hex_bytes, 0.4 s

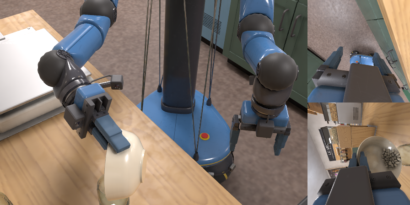R -59 496 422, 61 22 -76, -30 95 3, 12. L 246 655 566, 0 100 0, -99 0 13, 94. Camera 1557, 0 67 74, 100 -1 0

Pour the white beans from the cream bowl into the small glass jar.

8298037D8855801848FFF800800800800800800000
